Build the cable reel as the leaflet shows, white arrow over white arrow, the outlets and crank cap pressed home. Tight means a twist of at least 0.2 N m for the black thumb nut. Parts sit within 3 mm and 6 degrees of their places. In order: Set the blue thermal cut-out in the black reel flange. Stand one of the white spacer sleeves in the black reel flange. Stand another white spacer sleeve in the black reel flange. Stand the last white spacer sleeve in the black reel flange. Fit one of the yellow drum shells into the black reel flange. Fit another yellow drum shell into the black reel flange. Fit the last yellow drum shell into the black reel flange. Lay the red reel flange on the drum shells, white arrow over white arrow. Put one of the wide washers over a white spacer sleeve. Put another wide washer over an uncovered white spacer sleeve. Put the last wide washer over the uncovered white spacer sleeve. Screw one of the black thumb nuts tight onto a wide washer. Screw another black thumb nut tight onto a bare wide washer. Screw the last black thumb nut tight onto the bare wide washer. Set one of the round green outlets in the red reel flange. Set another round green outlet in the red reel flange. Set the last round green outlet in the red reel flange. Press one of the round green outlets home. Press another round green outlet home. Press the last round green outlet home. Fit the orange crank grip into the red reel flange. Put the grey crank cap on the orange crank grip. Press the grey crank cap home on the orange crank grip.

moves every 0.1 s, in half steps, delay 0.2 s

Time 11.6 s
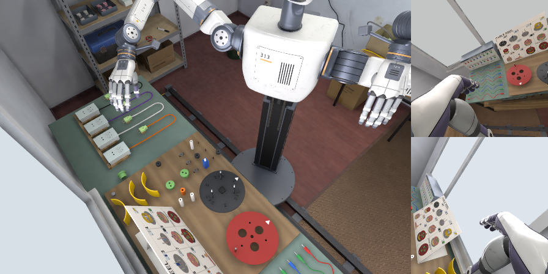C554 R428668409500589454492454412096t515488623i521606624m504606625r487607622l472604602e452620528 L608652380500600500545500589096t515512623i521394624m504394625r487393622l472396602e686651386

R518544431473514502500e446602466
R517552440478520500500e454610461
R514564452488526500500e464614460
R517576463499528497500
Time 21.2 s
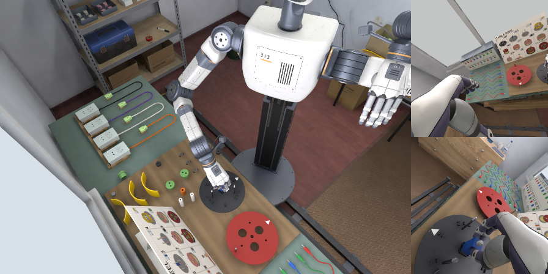C554 R502772381501600502563501422017t515531624i524563625m506562625r490542556l478542551e458723475 L608652380500600500545500589096t515512623i521394624m504394625r487393622l472396602e686651386

R500510500
R500510500
R500508500
R500508500
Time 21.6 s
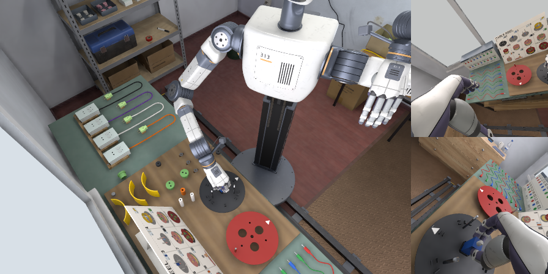C554 R502774381501600502563501422017t515531624i524563625m506563625r490542556l478542551e458723475 L608652380500600500545500589096t515512623i521394624m504394625r487393622l472396602e686651386

hold
hold
hold
Rt501510497i499495498m500494498
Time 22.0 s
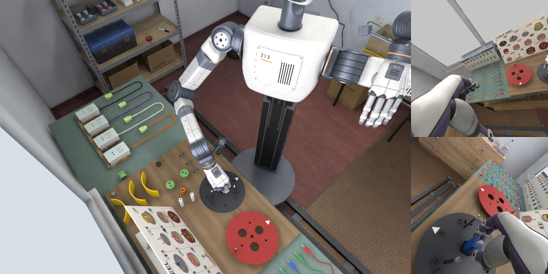C554 R502775381501600502563501422017t515531624i524563625m506563625r490542556l478542551e459724475 L608652380500600500545500589096t515512623i521394624m504394625r487393622l472396602e686651386

Rt501500500i500499500m500499500
Rt500498500i500502500m500502500
Rt500497500i500504500m500504500
Rt500494500i500507500m500508500r500499502l500499501
R500494500r500498506l501497503
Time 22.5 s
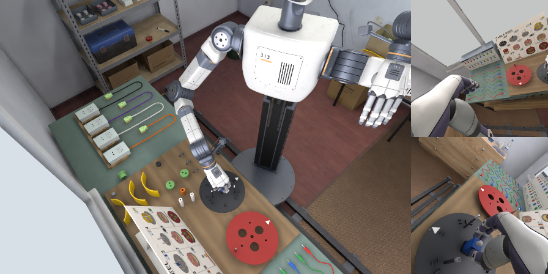C554 R502775381501600502563501422021t515528624i524564625m506564626r490542556l478542551e459724475 L608652380500600500545500589096t515512623i521394624m504394625r487393622l472396602e686651386

R500470500t500497500i500503500m500503500r500499505l501497505
R499444502
R492422509500496500500r500500502l500500504
R484414525500490500500t500502500m500499500r500499505l500500504
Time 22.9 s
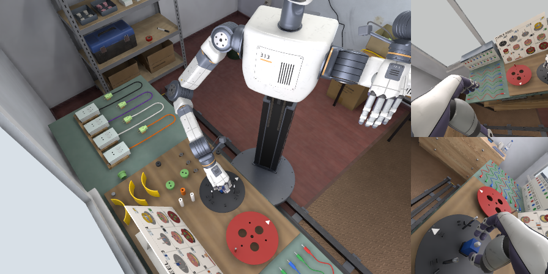C554 R502771381501600502563501422032t515523624i524570625m506571626r490541561l478539555e458723475 L608652380500600500545500589096t515512623i521394624m504394625r487393622l472396602e686651386

R470436550500478500500t500507499i500497500m500497499r500500504e460462533
R457466575500470500500t500501500i500499500m500499500r500500503
R449496586500464500500t500507499i500496500m500496499r500501500l501500500
R447512587500464500500t500498500i500499500m500499500r500500501l501500500
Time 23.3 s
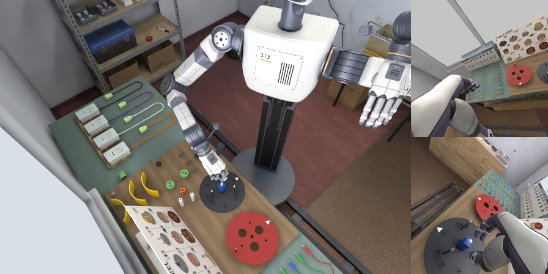C554 R497757389500600501571501430027t515527624i524569625m506569625r490540565l478539559e451717478 L608652380500600500545500589096t515512623i521394624m504394625r487393622l472396602e686651387

R446522589501464498500m500501500
R447522587501464498500i500501500m500501500
R447520587500462500500i500501500m500501500
R448520585500464500500
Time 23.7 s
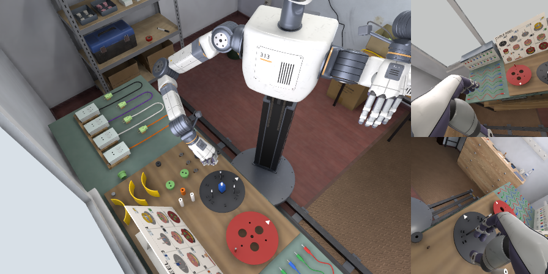C554 R486759407500600501587500451026t515526624i524567625m506568625r490540566l479539559e443706493 L608652380500600500545500589096t515512623i521394624m504394625r487393622l472396602e686651387

R447522587500464500500
R447522587500464500500
R448520588500462500500
R450520582500466500500
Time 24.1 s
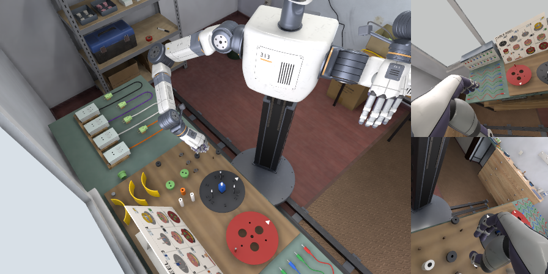C554 R475763426500600500597500475028t515525624i524568625m506568625r490540566l479539559e439694504 L608652380500600500545500589096t515512623i521394624m504394625r487393622l472396602e686651387

R465526558500476500500
R480532535500484500500
R493524515
hold
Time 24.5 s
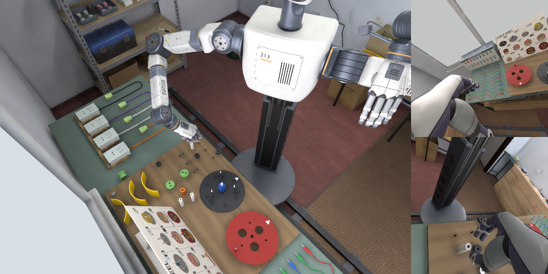C554 R466768441500600500600500496028t515525624i524568625m506568625r490540566l479539559e437685510 L608652380500600500545500589096t515512623i521394624m504394625r487393622l472396602e686651387

hold
hold
hold
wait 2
R499500497
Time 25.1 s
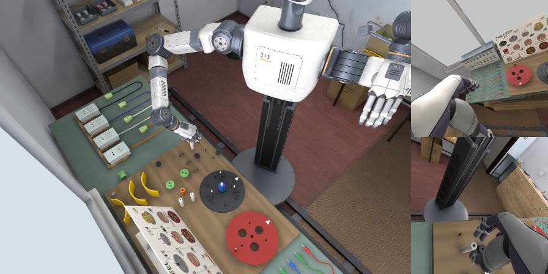C554 R466770442500600500600500498028t515525624i524568625m506568625r490540566l479539559e438686511 L608652380500600500545500589096t515512623i521394624m504394625r487393622l472396602e686651387

hold
R500500500
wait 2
R501510498
R501520498t500504500i500495500m500496500
R503526499
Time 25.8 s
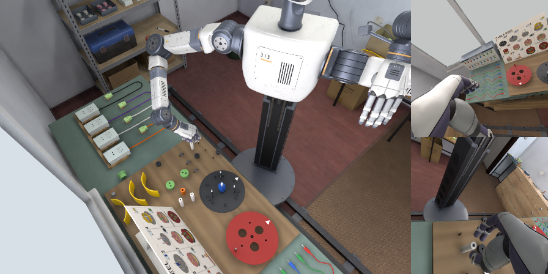C554 R466770441500600500600500498028t515525624i524568625m506568625r490540566l479539559e438686510 L608652380500600500545500589096t515512623i521394624m504394625r487393622l472396602e686651387

R503522499i500495500m500495500
R501514498t500503500i500495500m500495500
R498506499i500495500m500495500
R500502500t500503500i500495500m500495500
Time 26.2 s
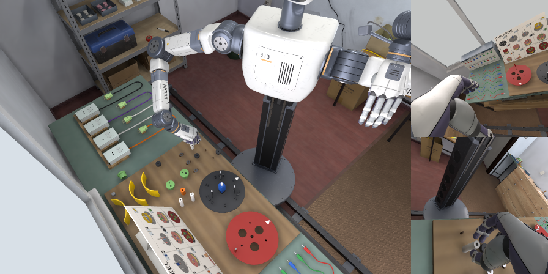C554 R466775441500600500600500498020t515529624i524563625m506564625r490540566l479539559e439690510 L608652380500600500545500589096t515512623i521394624m504394625r487393622l472396602e686651387

Rt500503500i500495500m500495500
Rt499503500i500494500m500495500
Rt500499500i500497500m500495500
Ri500500499m500497500
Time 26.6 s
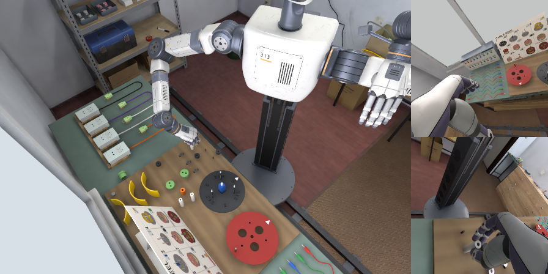C554 R466776441500600500600500498011t515532624i524558626m506558625r490540566l479539559e439691509 L608652380500600500545500589096t515512623i521394624m504394625r487393622l472396602e686651387

Rt501507498i499496498m500498498r500500499
Rt501515496i498494498m500497498r500500497l500500498
R500496500i498493498m500497498l501500497
R501470498t501512497m500496498r500500497
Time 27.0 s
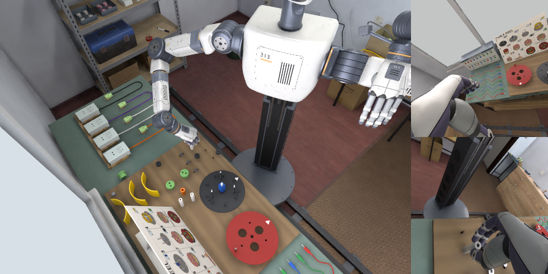C554 R466776441500600500600500498009t515531624i524555625m506554625r490540566l479539559e439690509 L608652380500600500545500589096t515512623i521394624m504394625r487393622l472396602e686651387

R504440493502502501500i499492497r500500497l501501497
R518420476502508501500m499495497r500500497
R535420456500514500500i498492497r500500497l500500498
R549440434500522500500t501512496r500500497l500500498
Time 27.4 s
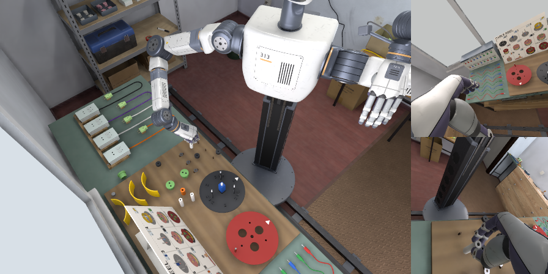C554 R466769440500600500600500497007t515533624i524555626m507555625r490540562l479539556e438687510 L608652380500600500545500589096t515512623i521394624m504394625r487393622l472396602e686651387

R561464420501526498500t501513496m500495498l500500498
R565476413499528497500i498492497r500501497l500501498
R565480413500528500500
R568480413500530500500t502514496m500494497l500501499
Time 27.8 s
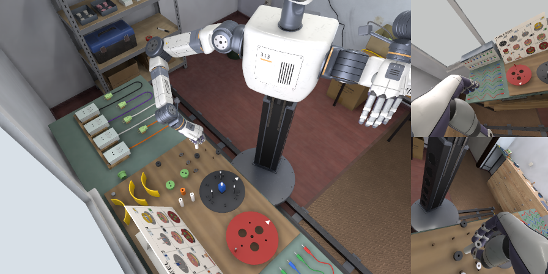C554 R476756428500600500599500483006t515534624i524555625m506555625r490540559l479540553e438690506 L608652380500600500545500589096t515512623i521394624m504394625r487393622l472396602e686651387

R568480413498530499500i498491497r500501499l500501499
R568480413498530499500t502515495m500493497
R564482418499528502500i498490496r500502499
R549500439500520500500
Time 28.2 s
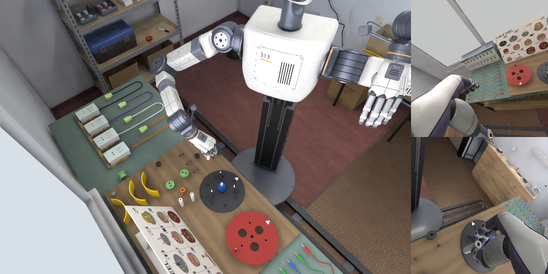C554 R490752409500600501593500463006t515534624i524555626m506555625r490541557l478541551e442704492 L608652380500600500545500589096t515512623i521394624m504394625r487393622l472396602e686651386

R528516463500512500500
R512514484
R502504497498502499500
hold
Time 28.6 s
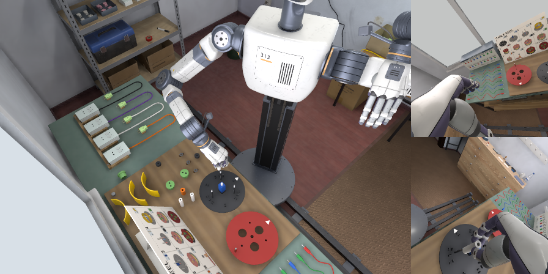C554 R501752396500600501586501449006t515534624i525554625m507555625r490543556l478541551e447713480 L608652380500600500545500589096t515512623i521394624m504394625r487393622l472396602e686651386

R499502502
hold
hold
R501500498499500497500
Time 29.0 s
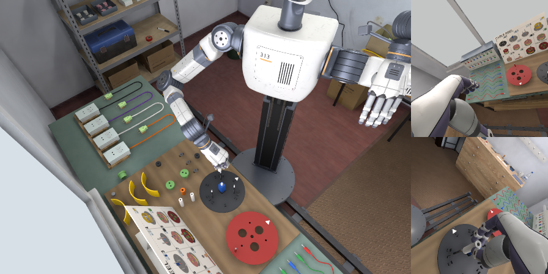C554 R501752395500600500586500448006t515534624i525554625m507555625r490543556l478541551e448713480 L608652380500600500545500589096t515512623i521394624m504394625r487393622l472396602e686651387

R501500498500500493500
R501500498t503516495
hold
hold
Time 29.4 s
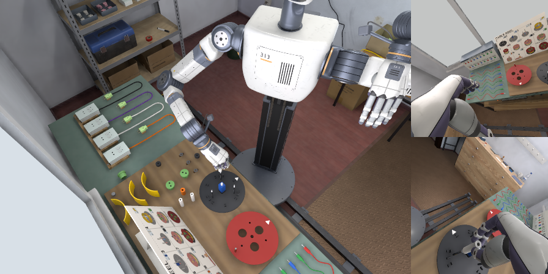C554 R501752395503600500586498448006t515534624i525554625m507555625r490543556l478541551e448713480 L608652380500600500545500589096t515512623i521394624m504394625r487393622l472396602e686651387

hold
R500502500
R500504500501500498500
R500506500
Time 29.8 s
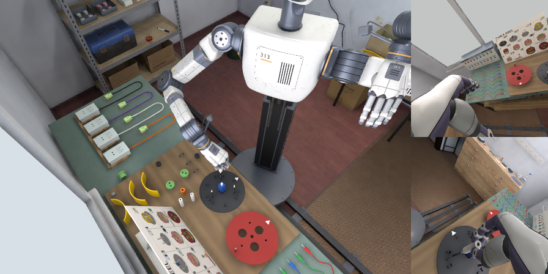C554 R501753395503600500586497448006t515534624i525554625m507555625r490543556l478541551e448713480 L608652380500600500545500589096t515512623i521394624m504394625r487393622l472396602e686651387

R500508500
R500508500
R500508500
R500508500
